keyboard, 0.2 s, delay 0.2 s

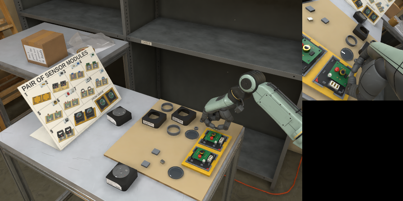R 237 767 876, 9 99 -5, -84 10 53, 3, tips 22 40 129, 24 69 131, 8 54 75, -13 52 68. Base. Camera 829, -2 58 82, 100 3 0

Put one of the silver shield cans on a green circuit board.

> f5 x3
